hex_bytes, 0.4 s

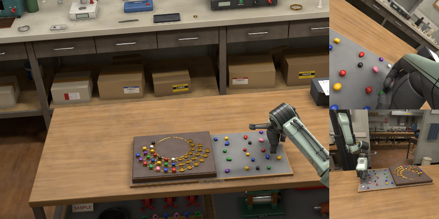R 318 1192 1482, 0 100 0, 17 0 99, 8, tips 22 37 129, 24 75 130, 8 53 89, -14 48 79. Camera 1216, -4 56 83, 100 7 0

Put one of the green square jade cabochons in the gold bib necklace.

8087FB883800800800EE2800800800800800800800800800800800800
